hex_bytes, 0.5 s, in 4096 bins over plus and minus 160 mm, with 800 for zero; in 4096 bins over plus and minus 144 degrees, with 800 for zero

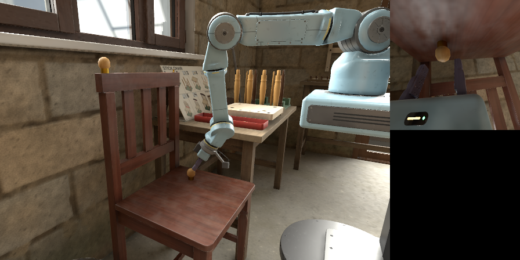R 6 373 852, -49 86 11, -22 0 -98, 56. Camera 892, 0 25 97, 100 -1 0

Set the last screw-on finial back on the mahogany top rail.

7F57D89897FF8017FE5BE
